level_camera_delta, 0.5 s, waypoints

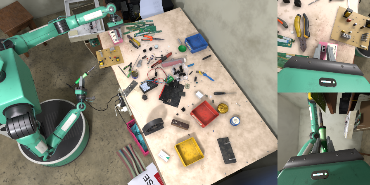R -405 1313 753, 3 -33 94, 14 93 33, 21. L -139 1218 1059, 23 83 -51, -91 0 -41, 20. Base. Camera 1997, 1 90 44, 100 -1 0

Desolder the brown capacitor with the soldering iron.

R500500500500500500479 L457463456501486501500 B500500500
